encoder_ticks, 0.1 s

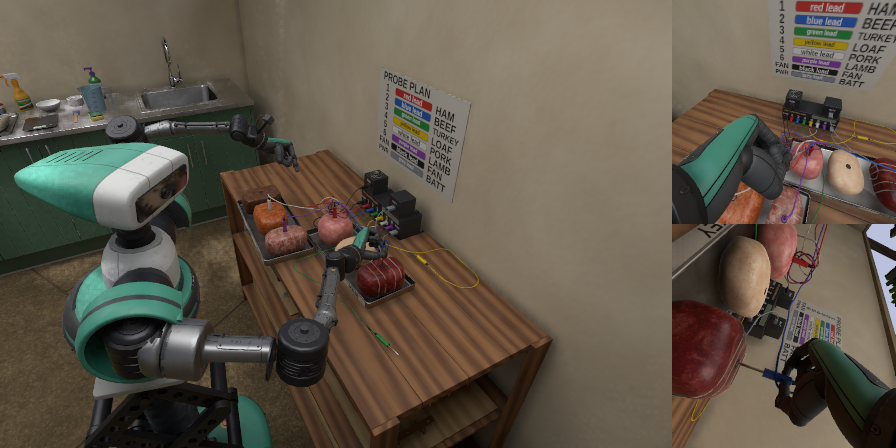R joints 90 22 -99 88 -9 -32 25, 663 77 163, 96 -4 -28, 8 99 13, 0, tips 16 35 106, 19 56 108, 7 46 62, -10 44 56, -22 42 51. L joints 43 118 -25 122 93 -47 84, 466 392 301, 39 -44 -81, -71 -70 4, 0, tips 21 -44 80, 17 -47 124, 6 -43 74, -10 -40 66, -22 -38 60. Torso joints 264. Base. Camera 239 -770 905, 24 78 -57, 95 -30 0
3068,2298,919,3047,1951,1683,2331,0,16,35,106,19,56,108,7,46,62,-10,44,56,-22,42,51,2533,3387,1760,3435,3105,1511,3008,0,21,-44,80,17,-47,124,6,-43,74,-10,-40,66,-22,-38,60,264,0,0,2048

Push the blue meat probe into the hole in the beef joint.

3088,2301,918,3055,1976,1681,2319,0,21,57,92,24,35,93,7,46,62,-10,44,55,-21,42,51,2535,3388,1759,3436,3106,1511,3008,0,21,-45,80,17,-48,125,7,-43,74,-10,-41,67,-22,-38,60,264,0,0,2048
